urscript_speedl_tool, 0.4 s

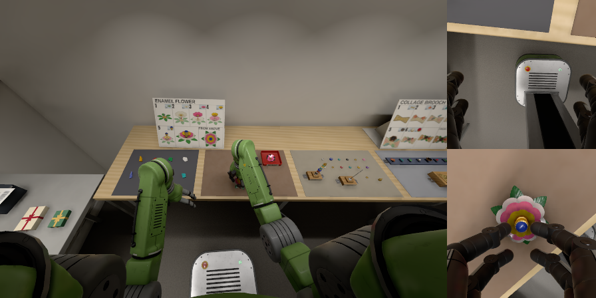R 77 701 359, 0 100 0, 67 0 -75, 20, tips 18 -19 147, 18 18 146, -18 18 146, -18 -18 147. L -201 642 223, 0 100 0, 100 0 6, 126, tips 18 74 147, 18 -74 147, -18 -74 147, -18 74 147. Base. Camera 745, 0 78 63, 100 0 0

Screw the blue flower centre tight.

speedl(in_tool([0.017, 0.035, 0.002, -0.01, 0.00, -2.14]), a=5) # right
rq_move(213) # right
set_thumb([0.000, 0.000, 0.000]) # right
set_index([0.000, 0.000, 0.000]) # right
set_middle([0.000, 0.000, 0.000]) # right
set_ring([0.000, 0.000, 0.000]) # right
speedl(in_tool([0.000, 0.000, 0.000, 0.00, 0.00, 0.00]), a=5) # left
rq_move(0) # left
set_thumb([0.000, 0.000, 0.000]) # left
set_index([0.000, 0.000, 0.000]) # left
set_middle([0.000, 0.000, 0.000]) # left
set_ring([0.000, 0.000, 0.000]) # left
set_base([0.000, 0.000, 0.000])
